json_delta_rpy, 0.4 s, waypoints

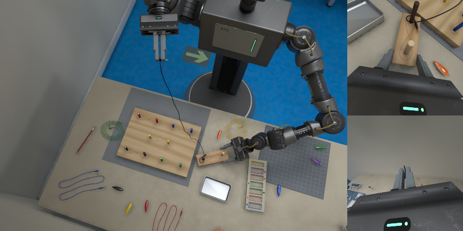R 540 -188 754, 90 33 -27, 34 -94 -1, 6. L 561 113 21, 39 -63 -67, -85 -52 0, 60. Camera 959 22 1480, -33 -14 -93, -33 94 -3

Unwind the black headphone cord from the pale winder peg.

{"right": {"position": {"x": -12.2, "y": -99.6, "z": -104.0}, "rotation": {"roll": -1.9, "pitch": 12.0, "yaw": -11.7}, "grip": 0.00}, "left": {"position": {"x": 0.0, "y": -0.6, "z": -0.1}, "rotation": {"roll": -0.2, "pitch": -0.1, "yaw": 0.0}, "grip": 0.45}}
